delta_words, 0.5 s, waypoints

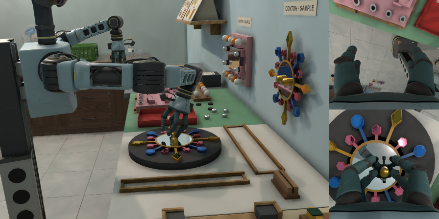R 3 425 1123, -38 91 -18, -45 -1 89, 32, tips 19 -24 131, 19 24 131, -19 21 130, -19 -23 131. L -243 261 1650, 0 100 0, 34 0 -94, 112, tips 19 66 131, 19 -66 131, -19 -66 131, -19 66 131. Base. Camera 488, -1 29 96, 100 4 0

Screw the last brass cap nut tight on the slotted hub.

R right 15 up 1 near 7 ccw 71 open 1t500500500i500500500m500503501r500499500 L right 0 tipaway 0 B500500500
